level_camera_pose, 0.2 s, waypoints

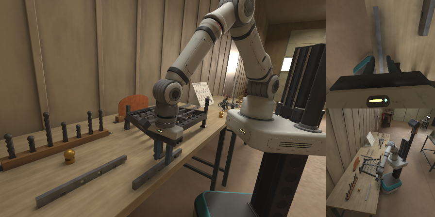R 18 291 446, 0 100 0, -80 0 60, 34. Base. Camera 329, 2 26 97, 100 -7 0
R504573362500600500420500560034 B500500500

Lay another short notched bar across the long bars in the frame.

R504576362
